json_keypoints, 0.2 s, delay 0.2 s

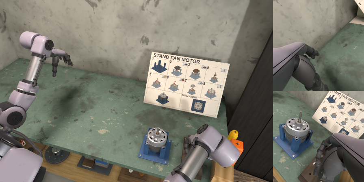R 493 -539 92, -9 18 -98, 90 44 0, 0, tips 16 36 109, 21 53 110, 5 45 64, -12 42 57, -28 39 53. L 597 177 235, 0 0 -100, -100 0 0, 96, tips 15 12 123, 26 -105 124, 5 -106 125, -16 -106 122, -40 -102 103. Base. Camera -10 -533 810, 69 32 -64, 44 -90 2
{"right": {"points": [503.3, -560.4, 210.0, 483.9, -543.5, 92.4, 501.8, -534.6, 92.4], "thumb": [15.5, 36.0, 108.8], "index": [21.4, 53.4, 110.2], "middle": [5.0, 44.7, 64.0], "ring": [-11.7, 42.0, 57.5], "little": [-27.5, 39.3, 52.8]}, "left": {"points": [596.9, 177.0, 355.4, 538.9, 176.9, 235.4, 654.9, 176.9, 235.4], "thumb": [15.0, 12.0, 123.1], "index": [25.9, -105.4, 124.4], "middle": [5.0, -106.2, 125.3], "ring": [-16.1, -106.4, 121.7], "little": [-39.7, -102.0, 103.2]}, "base": [0.0, 0.0, 0.000]}

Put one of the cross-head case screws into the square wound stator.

{"right": {"points": [548.4, -492.3, 248.0, 527.8, -476.6, 130.4, 544.7, -466.0, 130.6], "thumb": [16.5, 41.1, 106.6], "index": [21.4, 48.8, 107.8], "middle": [5.0, 44.7, 63.9], "ring": [-11.4, 41.2, 58.2], "little": [-27.1, 38.6, 53.3]}, "left": {"points": [597.0, 177.1, 355.5, 539.0, 177.1, 235.5, 655.0, 177.1, 235.5]}, "base": [0.2, 0.1, 0.000]}
